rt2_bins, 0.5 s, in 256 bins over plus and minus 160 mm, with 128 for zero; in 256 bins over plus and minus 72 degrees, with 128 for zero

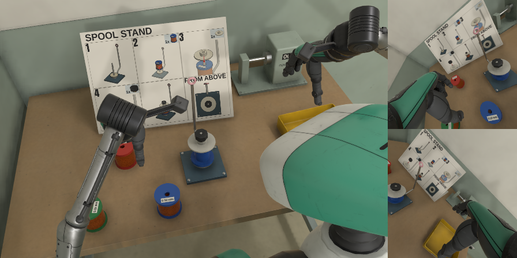R 471 -160 252, 0 0 -100, 100 0 0, 96, tips 15 -12 123, 21 106 124, 4 106 125, -13 107 122, -28 104 102. L 500 243 204, 0 1 -100, -100 8 0, 42, tips 15 -7 125, 15 -84 126, 6 -44 75, -10 -40 66, -21 -39 60. Base. Camera -39 310 795, 65 -25 -72, -40 -91 -5

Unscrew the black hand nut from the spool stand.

0 128 128 128 128 128 128 0 128 128 128 128 128 128 128 128 128 128 128 128 128 128 128 141 80 127 127 128 116 184 128 121 127 128 136 127 128 127 126 128 128 126 128 128 127 128 128 128
